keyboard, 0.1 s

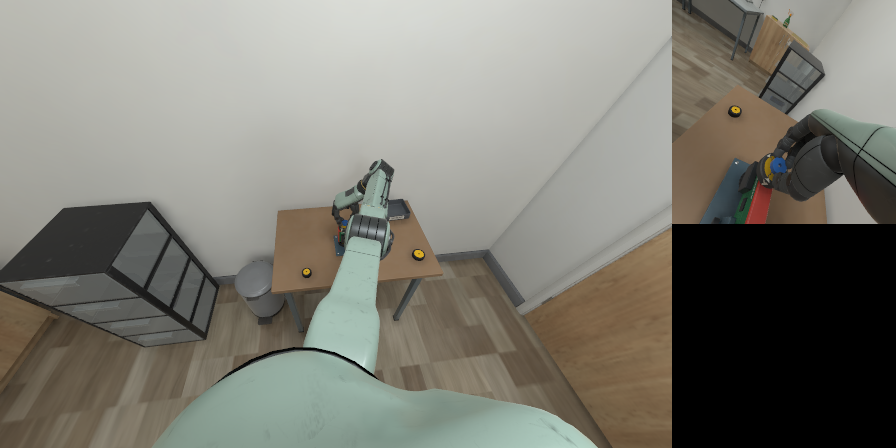R 41 691 649, 3 100 0, -100 3 5, 18, tips 17 37 148, 33 77 151, 7 72 150, -14 51 69. Base. Head -26 48. Camera 862, 0 74 67, 100 0 0

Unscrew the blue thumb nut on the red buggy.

> e1 thumb 0 -1 0 index 0 1 0 middle 0 1 0
